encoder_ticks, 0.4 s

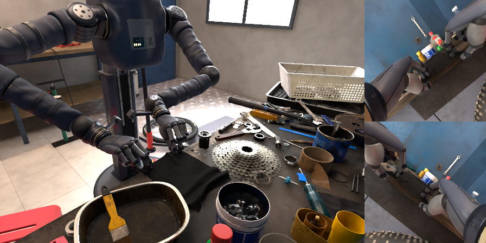R joints 44 75 -95 114 -65 -41 134, 493 -294 802, 62 17 -76, 73 21 65, 15, tips 16 33 124, 24 63 126, 6 65 126, -10 40 66, -21 39 59. L joints 49 1 -100 90 -30 -78 96, 494 -167 803, 62 -19 -76, -73 22 -65, 16, tips 15 -31 124, 24 -62 126, 6 -63 125, -10 -40 66, -21 -39 60. Torso joints 659. Camera 922 -581 1211, -62 64 -45, 71 70 2
2548,2905,968,3341,1312,1580,3576,15,16,33,124,24,63,126,6,65,126,-10,40,66,-21,39,59,2611,2059,907,3074,1709,1161,3140,16,15,-31,124,24,-62,126,6,-63,125,-10,-40,66,-21,-39,60,659

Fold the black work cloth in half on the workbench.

2549,2912,968,3353,1320,1581,3568,2,15,39,124,24,54,125,6,55,125,-10,40,65,-21,39,60,2610,2059,909,3082,1714,1154,3132,8,15,-37,124,24,-61,125,6,-60,125,-10,-40,66,-21,-39,60,658
